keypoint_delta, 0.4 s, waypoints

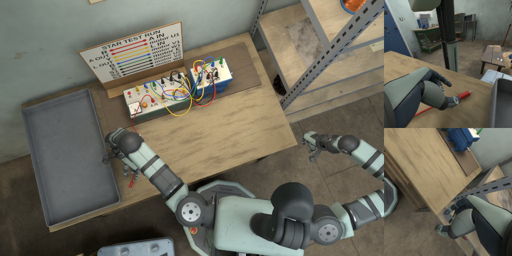R 498 1296 232, 13 94 -30, -40 33 86, 17, tips 13 18 104, 13 60 105, 5 36 63, -8 34 56. L -282 1397 113, -17 75 -63, -97 -1 26, 17, tips 12 -19 105, 13 -60 106, 5 -36 62, -8 -34 56. Base. Camera 2268, 0 97 24, 100 0 0

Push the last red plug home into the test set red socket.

R500500500501498496498501503t500500500i500500500m501500500r500500500 L503526499491490492499489488t500500500i500500500m500500500r500500499 B500500500
